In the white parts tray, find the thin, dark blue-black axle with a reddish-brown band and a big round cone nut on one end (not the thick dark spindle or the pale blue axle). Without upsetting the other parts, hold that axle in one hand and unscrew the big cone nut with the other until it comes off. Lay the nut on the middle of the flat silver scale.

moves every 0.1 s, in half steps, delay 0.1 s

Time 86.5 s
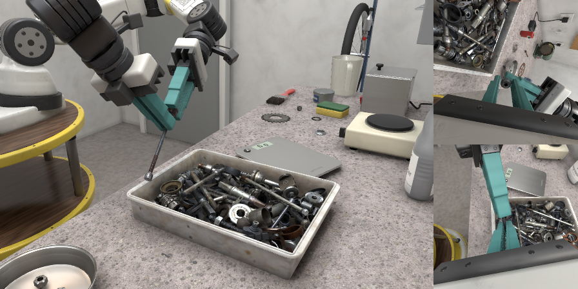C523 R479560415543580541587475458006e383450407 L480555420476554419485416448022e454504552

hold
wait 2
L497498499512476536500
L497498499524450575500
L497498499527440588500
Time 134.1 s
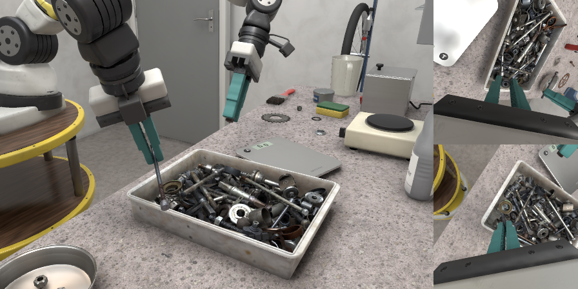C523 R474568393515595528594477526006e394458406 L512566440473587458465451421021e452471489

R489514461482466503500 L552526522518524480500
R490514459482466503500 L554526521518524480500
R490514459482468503500 L554526521518524480500
R491514461479468502500 L554524521518524480500
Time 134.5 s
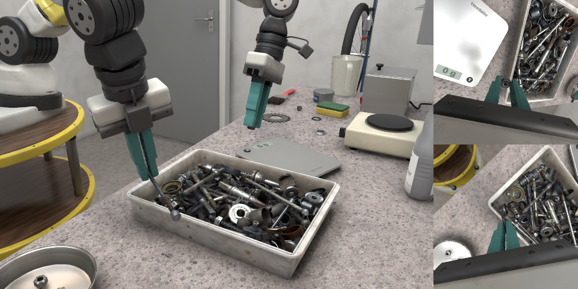C523 R473572385507598517584485552006e398461405 L524572445480595475444468423021e457480483

R491512461479468502500 L554524521519524477500
R492512460482468503500 L554524521519524477500
R492516458482468503500 L556524521518524480500
R492524464484472502500 L552528518517522482500
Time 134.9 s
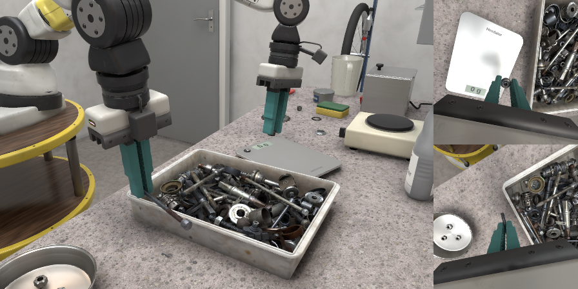C523 R472575376503600504569495572006e400463406 L537578449491599491427488432021e460488477

R493534473487478501500 L546530518515520483500
R492554480492488501500 L536532514510514487500
R493566488 L523534510
R495556493 L514528507501502497500
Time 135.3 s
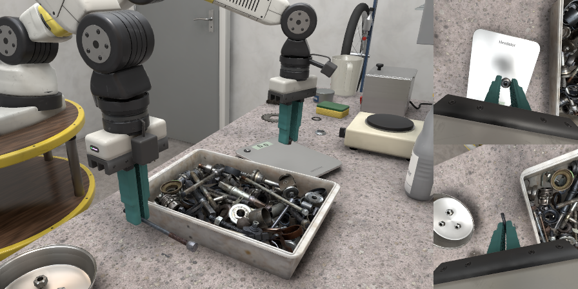C523 R471585371501600498561501579006e403466405 L545584452499600499420499440021e462494475

R497538497 L507518506
R496518500 L501506502
hold
R497498499 L496498500
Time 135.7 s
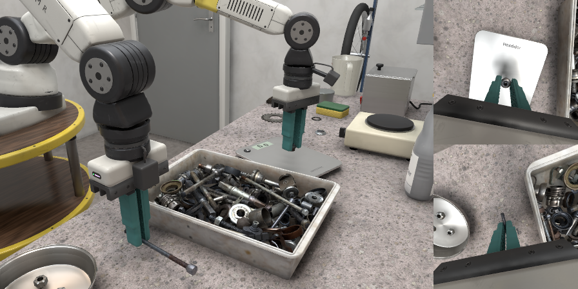C523 R470592371501600498561501579006e406471403 L547588453499600500420499440021e464498475

hold
hold
R498504501 L496506501
R498512501 L497514503
R497522499499500498500 L497522503502500499500
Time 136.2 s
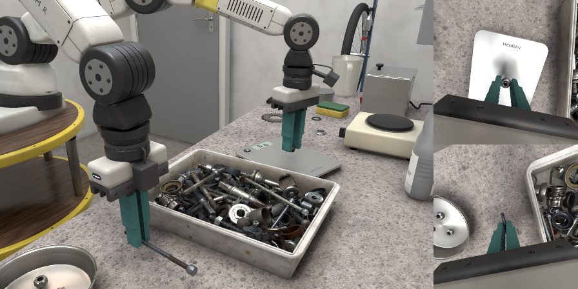C523 R471593371501600498561500579006e406471403 L547590453499600500420499440021e464499475

R497528499 L498522501
R497524499 L498516501
R500516500 L496508501
R500508500
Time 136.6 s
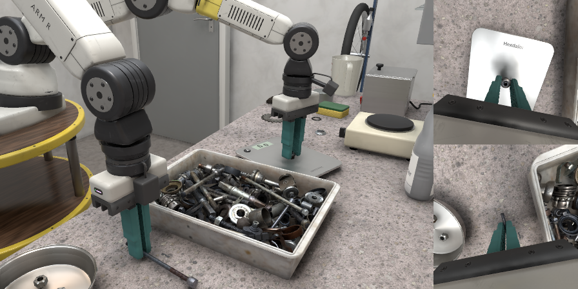C523 R470598370502600498561500579006e408474402 L547594453500600500420500440021e465501474

R498506501500500500524 L496502500500500500519
hold
hold
hold
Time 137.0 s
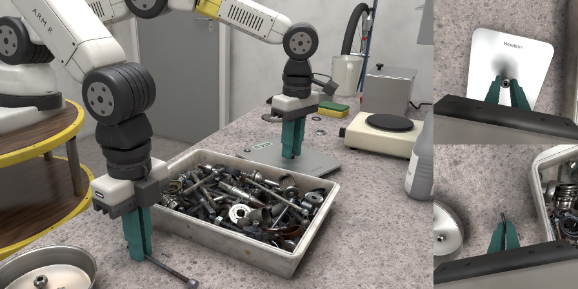C523 R471600370502600498561500579013e408474402 L547594453500600500420500440021e465501474

hold
hold
L496496501
hold
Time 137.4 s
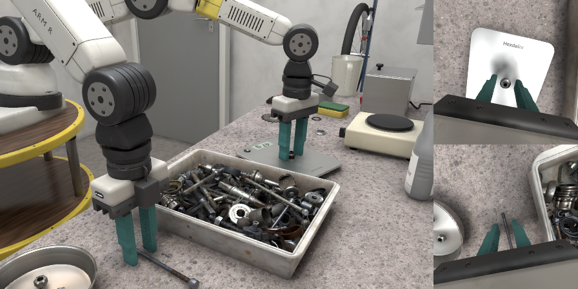C523 R471600370502600498561500579029e408475402 L547594453500600500420500440040e465501474

hold
hold
R497490499 L497488499
R497478499 L496476500499500498500
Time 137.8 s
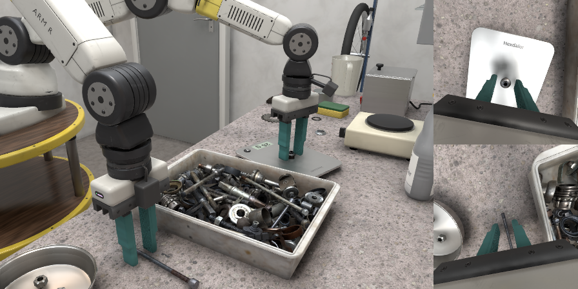C523 R471599370502600498561500579030e408474402 L547593453500600500420500440040e465501474

R496460501499500496500 L494456502499500496500
R494444502497500493500 L494440502499500492500e485454510
R492430501495500487500 L492424501496502484500
R490422502491500482540 L490420502495504478540
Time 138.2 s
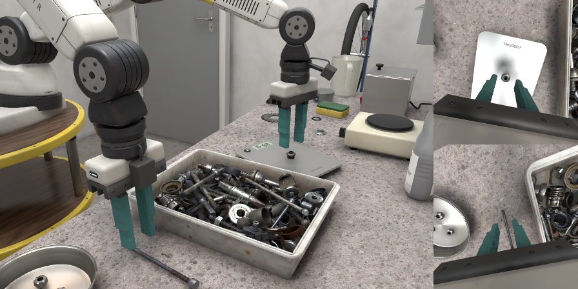C523 R470588371507600496561499579030e402466404 L546582454506600499420504441040e460488477

R487424505488500477540 L488432503497512477540
R486430508487500473540 L486448503499520477540
R483436507486500471540 L486456503499522477540
R483440507486500471540 L486456502500524478540
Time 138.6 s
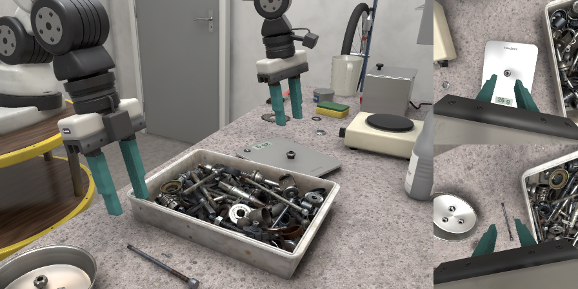C523 R468574372524596488560495580052e391455409 L545571454521598496415516449048e452474479

R485452506488500477540 L486456502502526478540
R488468503493500483540 L488460503502524478530
R494484502 L488468503501520482500
R498494501499500498500 L490476502499514487500
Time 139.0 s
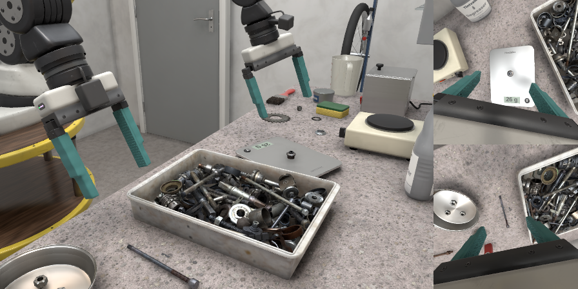C523 R465565373539590482559491580101e379446413 L542562455536593492411531465110e442461484

L494486500500506494500
hold
hold
hold
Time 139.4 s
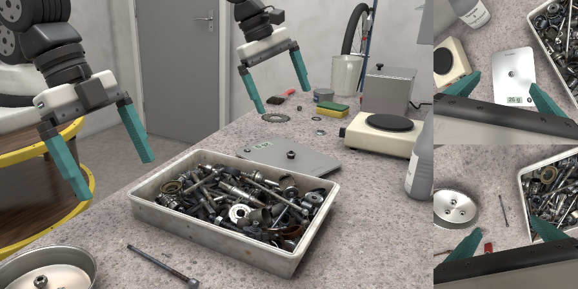C523 R465565373539590482559491580110e378445413 L541560455539591490411535469110e439458486

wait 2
L499498503
L500498504
L499498503
hold
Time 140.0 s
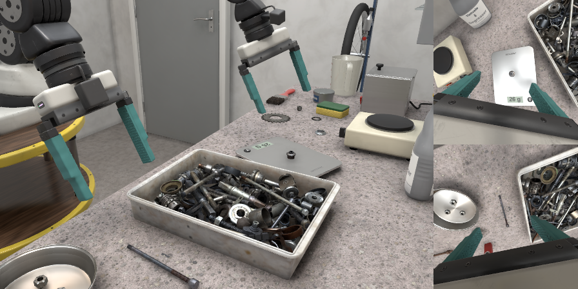C523 R465565373539590482559491580110e378445413 L542560455539591490411534469110e439458486

hold
hold
hold
hold
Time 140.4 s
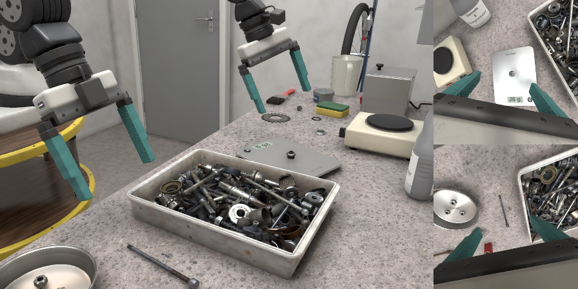C523 R465565373539590482559491580110e378445413 L542560455539591490411534469110e439458486

hold
hold
hold
hold
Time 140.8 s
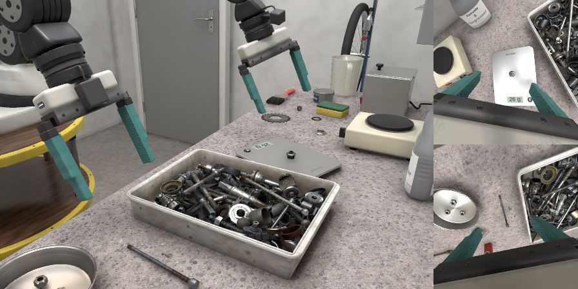C523 R465565373539590482559491580110e378445413 L542560455539591490411534469110e439458486

done
